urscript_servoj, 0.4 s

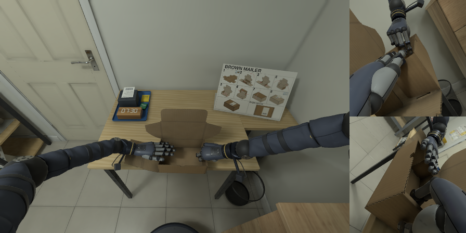R joints 85 41 -142 98 64 12 -14, 452 -141 47, 29 13 -95, 4 99 15, 8, tips 14 31 125, 23 54 125, 6 55 125, -10 43 55, -22 41 53. L joints 48 36 -92 64 -20 48 65, 458 82 17, -6 -51 -86, -7 86 -51, 28, tips 51 -105 75, 27 -144 97, 5 -153 102, -18 -145 97, -39 -123 85. Torso joints 787. Base. Head 0 48. Camera 119 1 718, 68 0 -74, 0 -100 0
servoj([1.4847, 0.7113, -2.4794, 1.7070, 1.1138, 0.2072, -0.2525]) # right
rq_move(233) # right
set_thumb([0.014, 0.031, 0.125]) # right
set_index([0.023, 0.054, 0.125]) # right
set_middle([0.006, 0.055, 0.125]) # right
set_ring([-0.010, 0.043, 0.055]) # right
set_little([-0.022, 0.041, 0.053]) # right
servoj([0.8465, 0.6247, -1.6081, 1.1236, -0.3515, 0.8392, 1.1388]) # left
rq_move(179) # left
set_thumb([0.051, -0.105, 0.075]) # left
set_index([0.027, -0.144, 0.097]) # left
set_middle([0.005, -0.153, 0.102]) # left
set_ring([-0.018, -0.145, 0.097]) # left
set_little([-0.039, -0.123, 0.085]) # left
set_torso([0.787])
set_base([0.000, 0.000, 0.0000])
set_head([-0.0016, 0.8360])

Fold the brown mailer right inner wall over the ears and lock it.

servoj([1.5136, 0.6255, -2.5677, 1.6490, 1.1152, 0.2429, -0.1499]) # right
rq_move(240) # right
set_thumb([0.016, 0.035, 0.124]) # right
set_index([0.024, 0.058, 0.125]) # right
set_middle([0.006, 0.059, 0.125]) # right
set_ring([-0.010, 0.042, 0.060]) # right
set_little([-0.021, 0.041, 0.053]) # right
servoj([0.8509, 0.5973, -1.6255, 1.0717, -0.3530, 0.8628, 1.1692]) # left
rq_move(182) # left
set_thumb([0.049, -0.106, 0.075]) # left
set_index([0.027, -0.143, 0.097]) # left
set_little([-0.042, -0.119, 0.088]) # left
set_torso([0.785])
set_base([0.000, 0.000, 0.0002])
set_head([-0.0040, 0.8379])
